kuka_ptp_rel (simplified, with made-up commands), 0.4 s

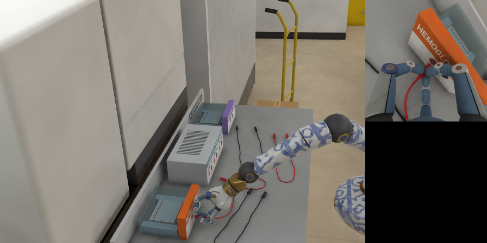R joints -48 49 -26 78 30 12 76, 703 359 48, 68 24 -69, 40 -91 7, 7, tips 0 -13 132, 6 4 128, -13 7 132. Torso joints 509. Base. Camera 325 1571 1109, 28 -84 -47, -96 -28 -7

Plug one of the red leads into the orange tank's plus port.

PTP_REL {A1 -2.14, A2 0.54, A3 -1.91, A4 1.84, A5 0.69, A6 -4.91, A7 1.40}
GRIP(0.0)
SET_thumb({thumb_x -1.0, thumb_y 0.3, thumb_z -0.9})
SET_index({index_x 1.3, index_y 0.8, index_z 1.7})
SET_middle({middle_x -0.1, middle_y -0.1, middle_z -1.0})
